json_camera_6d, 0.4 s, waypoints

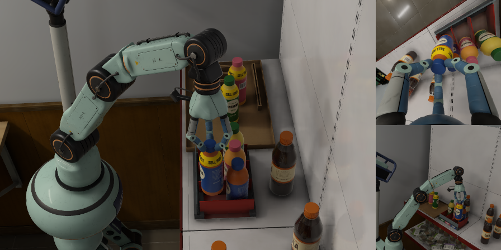R 55 46 1299, 6 86 51, 86 -31 41, 25, tips 0 -20 146, 18 11 146, -16 10 146. Base. Camera 1199, -6 -71 -70
{"arm": {"position": [0.055, 0.046, 1.299], "rotation": [-0.513, -0.414, 0.752, 0.856, -0.310, 0.413], "gripper": 0.025, "thumb": [0.000, -0.020, 0.146], "index": [0.018, 0.011, 0.146], "middle": [-0.016, 0.010, 0.146]}, "base": [0.000, 0.000, 0.000]}

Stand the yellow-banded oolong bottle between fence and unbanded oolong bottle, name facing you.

{"arm": {"position": [0.061, 0.061, 1.312], "rotation": [-0.469, -0.455, 0.757, 0.883, -0.274, 0.382], "gripper": 0.010, "thumb": [0.000, 0.004, 0.133], "index": [-0.013, -0.007, 0.124], "middle": [0.012, -0.008, 0.126]}, "base": [0.000, 0.000, 0.000]}
